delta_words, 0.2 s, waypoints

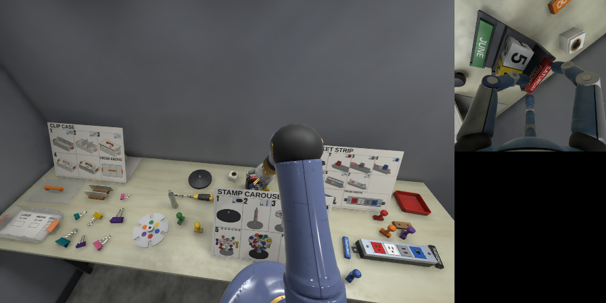R 155 721 565, -11 92 38, -23 -39 89, 54, tips 0 -10 138, 41 24 147, -42 23 147. Base. Camera 820, 0 69 73, 100 0 0

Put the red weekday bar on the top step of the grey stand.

R up 40 near 2 tipaway 0 open 47t500450509i512507500m488507500 B500500500
